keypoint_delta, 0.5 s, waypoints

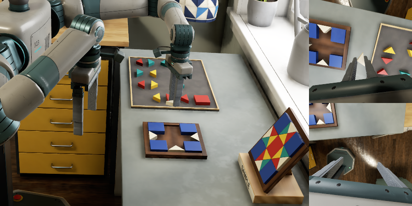R -133 740 1231, 0 100 0, -16 0 -99, 128. L 145 895 1655, 0 100 1, -39 -1 92, 27. Camera 967, 4 48 88, 100 -8 0

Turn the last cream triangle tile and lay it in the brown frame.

R500500500500500500500500500 L493516407515500498487500501
